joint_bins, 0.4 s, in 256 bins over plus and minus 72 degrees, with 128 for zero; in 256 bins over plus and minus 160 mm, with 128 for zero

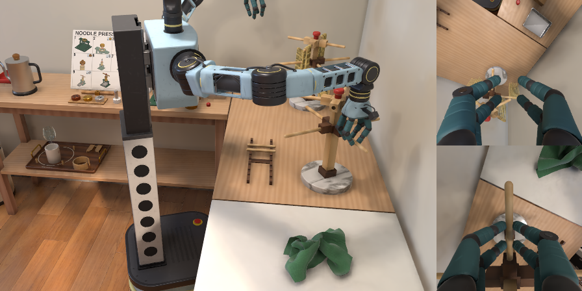R joints 109 58 -110 73 -82 89 9, 538 -419 227, 0 -4 -100, -100 -8 0, 7, tips 19 -11 131, 19 12 131, -19 13 130, -19 -11 131. L joints 121 63 -84 97 -80 113 134, 457 327 431, 20 5 -98, -13 99 2, 26, tips 18 21 131, 19 -21 131, -19 -21 131, -19 21 131. Torso joints 677. Base. Camera -140 -1406 897, 21 82 -53, 97 -24 0

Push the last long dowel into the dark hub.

128 128 128 129 128 128 129 0 128 127 129 128 128 128 128 128 128 128 128 128 128 128 128 128 128 128 128 61 128 128 128 128 128 128 128 128 128 128 128 128 128 128 128 128
